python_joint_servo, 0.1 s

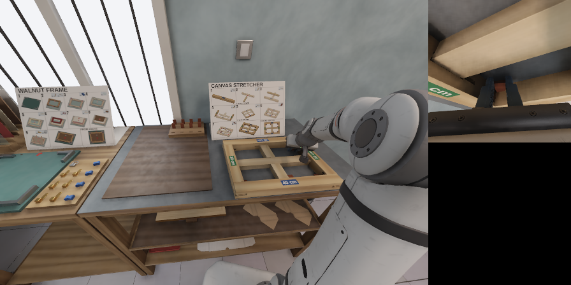R joints 14 10 113 14 24 159, 609 -113 18, 56 -4 -83, 6 100 -1, 19. Torso joints 255. Base. Camera 9 166 461, 79 15 -60, 18 -98 0
arm.servo_j([0.241, 0.171, 1.976, 0.238, 0.412, 2.772])
arm.gripper.move(0.019)
torso.move(0.255)
base.move(0.000, 0.000, 0.000)

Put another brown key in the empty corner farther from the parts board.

arm.gripper.move(0.034)
